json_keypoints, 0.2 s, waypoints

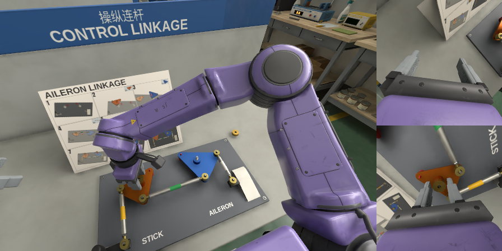R 390 43 70, 0 0 -100, -93 38 0, 39. L 492 367 149, 32 -42 -85, -79 -61 0, 94. Base. Head -20 46. Camera 126 -28 542, 65 -24 -72, -34 -94 0
{"right": {"points": [389.8, 43.6, 190.1, 416.9, 32.2, 70.1, 362.3, 54.4, 70.1]}, "left": {"points": [452.8, 417.4, 250.4, 446.7, 332.4, 148.5, 536.7, 402.5, 148.5]}, "base": [0.0, 0.0, 0.000], "head": [-0.352, 0.800]}

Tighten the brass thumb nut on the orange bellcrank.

{"right": {"points": [389.6, 43.0, 189.9, 418.8, 45.7, 69.9, 360.2, 39.6, 69.9]}, "left": {"points": [452.8, 417.2, 250.5, 446.8, 332.2, 148.6, 536.7, 402.3, 148.6]}, "base": [-0.1, 0.0, 0.000]}
